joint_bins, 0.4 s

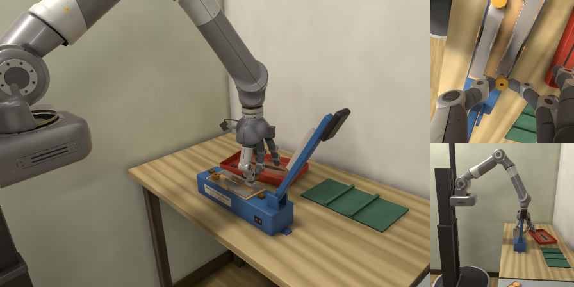R joints 7 50 -17 102 15 37 -63, 571 -184 121, 0 0 -100, 97 26 0, 20, tips 0 -23 176, 30 95 176, 0 19 177, -30 99 175. Torso joints 885. Base. Camera -112 -789 593, 61 69 -38, 72 -68 -8

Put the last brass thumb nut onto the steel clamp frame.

129 129 129 128 129 127 128 8 128 128 128 128 128 128 128 128 128 128 128 128 128 128 128 128
